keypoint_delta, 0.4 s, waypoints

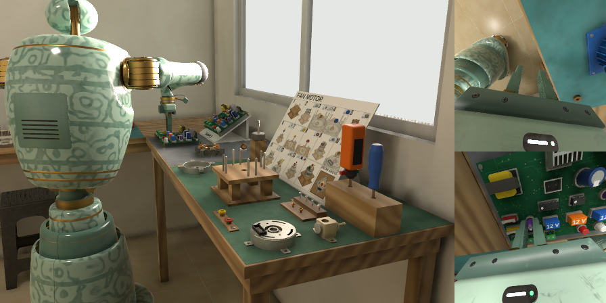R -282 336 1829, 0 100 0, 37 0 -93, 12. L -716 294 1739, 0 100 0, 33 0 94, 32. Base. Camera 389, 0 24 97, 100 1 0

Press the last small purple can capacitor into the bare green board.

R499517498504500491495500514 L500500500 B500500500
